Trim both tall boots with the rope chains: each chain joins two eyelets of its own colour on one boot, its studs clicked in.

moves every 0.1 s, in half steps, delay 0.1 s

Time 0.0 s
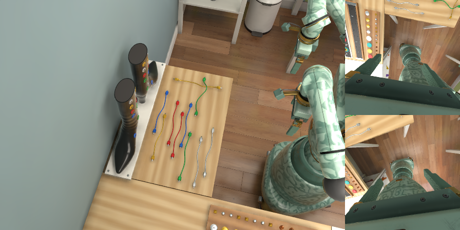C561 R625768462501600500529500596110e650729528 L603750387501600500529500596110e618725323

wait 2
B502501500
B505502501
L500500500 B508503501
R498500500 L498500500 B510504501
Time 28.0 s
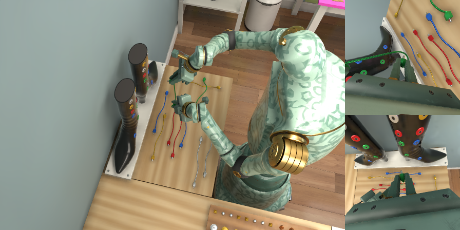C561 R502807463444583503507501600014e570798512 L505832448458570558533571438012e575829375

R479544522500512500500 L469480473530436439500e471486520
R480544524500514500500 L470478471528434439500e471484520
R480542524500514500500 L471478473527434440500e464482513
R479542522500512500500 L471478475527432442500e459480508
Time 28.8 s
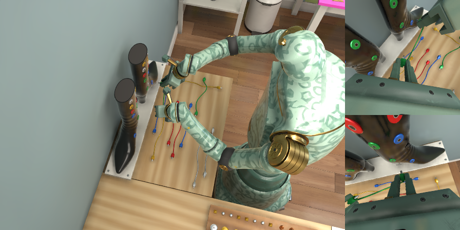C561 R492826472446583513525501597014e573803511 L492823437469580551594518529012e561822380

R491520512500506500500 L486488489510462474500e478488497
R497508505 L493494492505480487500e482492488
R500502500 L499496496503494495500e489498485
hold
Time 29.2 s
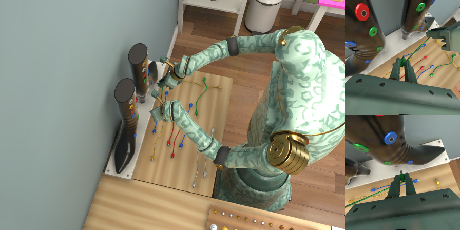C561 R490830474447583515528501596014e574804510 L489821435471582549586500551012e556819379

L500498500500500500500
hold
L502500500
hold
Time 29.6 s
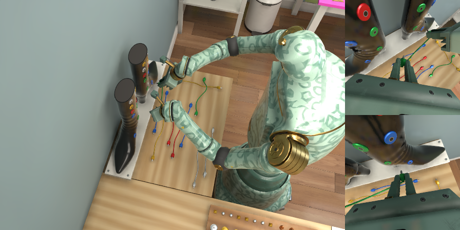C561 R490830474447583515528501596014e574804510 L489821435471582549586500551012e555819379

hold
hold
hold
hold
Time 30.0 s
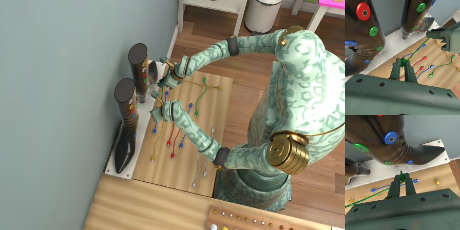C561 R490830474447583515528501596014e574804510 L489821435471582549586500551012e555819379

hold
hold
hold
hold
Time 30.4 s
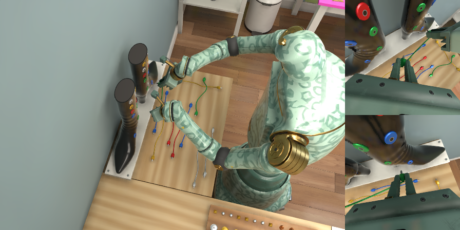C561 R490830474447583515528501596014e574804510 L489821435471582549586500551012e555819379

R490500488
R478502477
R466506468
R460506467500500502500
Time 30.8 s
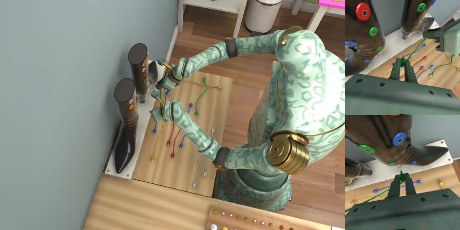C561 R487830471447583515528501596014e572804508 L489821435471582549586500551012e555819379

R467504481
R476500497
R480500508
R482498508
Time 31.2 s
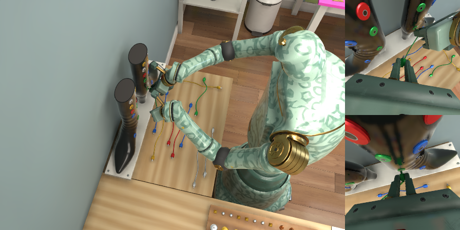C561 R480831468446583515528501596014e567802502 L489821435471582549586500551012e555819379

R484498507
R486498507
hold
R493498505
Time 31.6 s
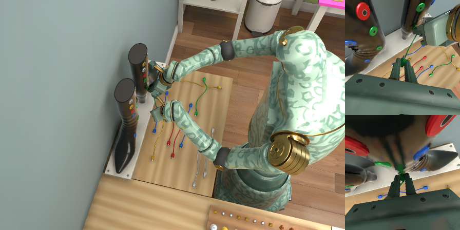C561 R478831469447584514528501596014e566801501 L490821435471582549586500551012e556819379

R500498500
R505498497
R505498495
hold
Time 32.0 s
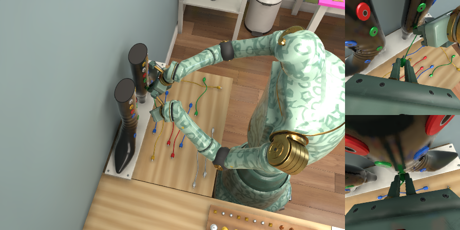C561 R478831469446583515528501596014e566801501 L489821435471582549586500551012e555819379

hold
hold
R495498503
R488498508
R486498509
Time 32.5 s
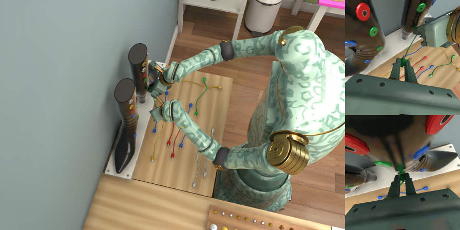C561 R478831469446583514528501596014e566801501 L490821435471582549586500551012e555819379

hold
R495498505
R502498500
hold
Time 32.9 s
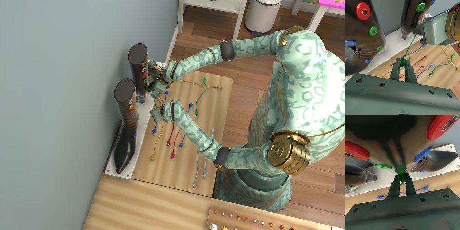C561 R478831469447584514527501596014e566801501 L490821435471582549586500551012e556819379

R502498500
R502498500
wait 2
R502498498
R503498497
hold
R505498495
hold
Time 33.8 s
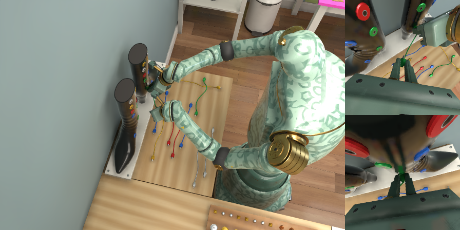C561 R478831469446583515528501596014e566801501 L489821435471582549586500551012e555819379

hold
R503498497498500500510
R503498497498500500504
hold
R502500498
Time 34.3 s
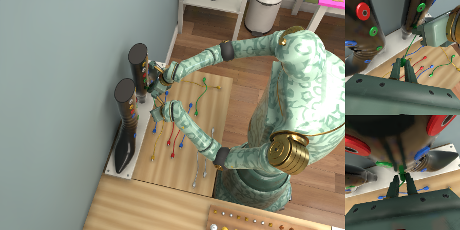C561 R478831468446583514528502596018e566801501 L490821435471582549586500551012e555819379

R522502495
R541506489
R535506489
R520504494
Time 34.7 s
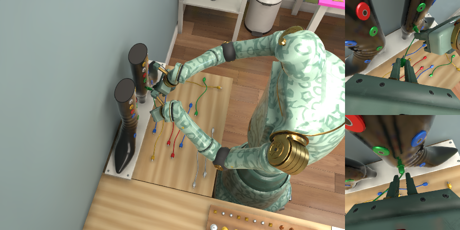C561 R484832467446583514528502596018e569804502 L490821435471582549586500551012e555819379

hold
hold
hold
hold
R502498500500500500489
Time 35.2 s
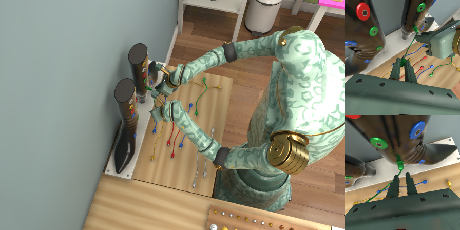C561 R485833466446583514528502596018e570805502 L489821435471582549586500551012e555819379

hold
hold
hold
R498500500
R491500502
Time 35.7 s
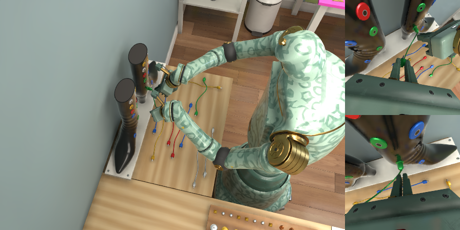C561 R485833466446583514528502596004e570805503 L489821435471582549586500551012e555819379

R484498507
R479498512
R481500512
R481498514
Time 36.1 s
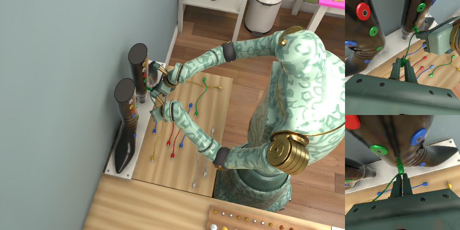C561 R483833467447583514528502596004e569804502 L490821435471582549586500551012e556819379

R483500511
R490498506
R495500503
hold
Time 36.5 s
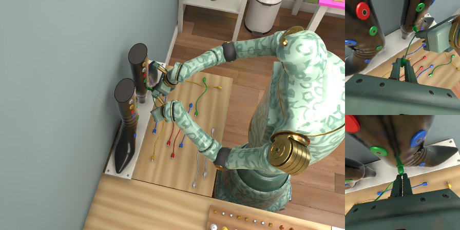C561 R483833467447584514528502596004e569804502 L490821435471582549586500551012e555819379

R495498503
R495498503
hold
hold
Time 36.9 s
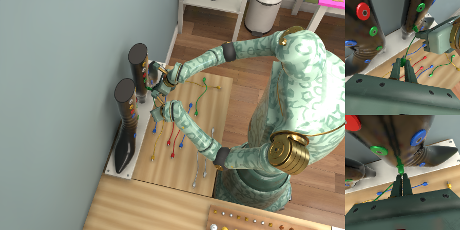C561 R483833467447583514528502596004e569804502 L490821435471582549586500551012e555819379

hold
hold
hold
hold
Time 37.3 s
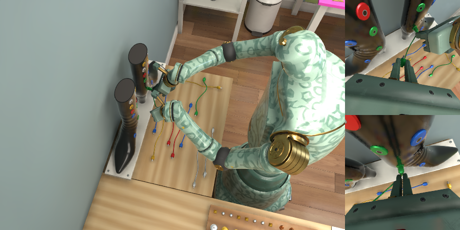C561 R483833467447583514528502596004e569804502 L490821435471582549586500551012e555819379

hold
hold
hold
hold
